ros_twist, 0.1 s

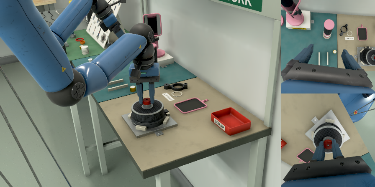R 466 17 92, 0 0 -100, -88 47 0, 27. L 514 337 205, 48 -9 -87, -17 -99 1, 94. Base. Camera 119 -891 616, 30 84 -46, 92 -38 -8

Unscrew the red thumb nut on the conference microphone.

right_twist: {linear: {x: -0.001, y: 0.000, z: 0.000}, angular: {x: 0.00, y: -0.08, z: 2.10}}
right_gripper: {position: 0.000}
left_twist: {linear: {x: 0.000, y: 0.000, z: 0.000}, angular: {x: 0.00, y: 0.00, z: 0.00}}
left_gripper: {position: 0.094}
cmd_vel: {linear: {x: 0.000, y: 0.000}, angular: {z: 0.00}}
